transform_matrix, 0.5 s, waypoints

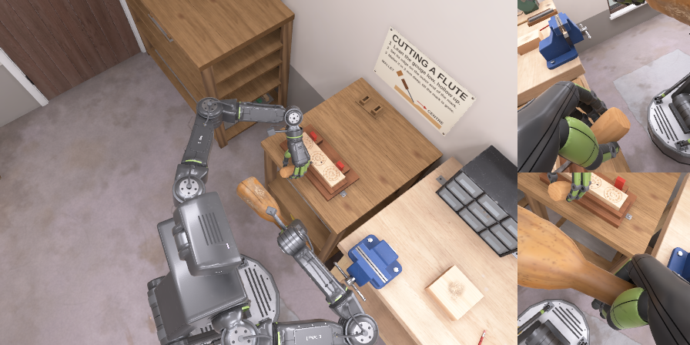R 284 39 1036, -38 14 -91, 89 32 -33, 0, tips 13 49 119, 20 41 122, 5 35 117, -11 44 118, -27 46 108. L 414 276 971, -32 -8 -94, -16 99 -3, 33, tips 15 -23 124, 21 -71 125, 4 -70 125, -12 -66 121, -27 -68 109. Base. Camera 107 -254 2278, 14 39 -91, 93 -37 -2
right matrix: -0.245 0.891 -0.383 0.284 0.939 0.317 0.136 0.039 0.243 -0.326 -0.914 1.036; gripper: 0.000; thumb: 0.013 0.049 0.119; index: 0.020 0.041 0.122; middle: 0.005 0.035 0.117; ring: -0.011 0.044 0.118; little: -0.027 0.046 0.108
left matrix: -0.932 -0.163 -0.322 0.414 -0.144 0.986 -0.084 0.276 0.332 -0.031 -0.943 0.971; gripper: 0.033; thumb: 0.015 -0.023 0.124; index: 0.021 -0.071 0.125; middle: 0.004 -0.070 0.125; ring: -0.012 -0.066 0.121; little: -0.027 -0.068 0.109
base: 0.000 0.000 0.000

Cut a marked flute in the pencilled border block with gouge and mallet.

right matrix: -0.012 0.954 -0.299 0.347 0.983 0.066 0.172 0.059 0.184 -0.291 -0.939 1.000; thumb: 0.023 0.079 0.102; index: 0.017 0.013 0.101; middle: 0.005 0.035 0.118; ring: -0.011 0.043 0.119; little: -0.026 0.046 0.108
left matrix: -0.932 -0.166 -0.323 0.415 -0.146 0.985 -0.087 0.277 0.332 -0.034 -0.943 0.971; gripper: 0.017; thumb: 0.018 -0.060 0.110; index: 0.020 -0.050 0.119; middle: 0.004 -0.059 0.121; ring: -0.012 -0.061 0.120
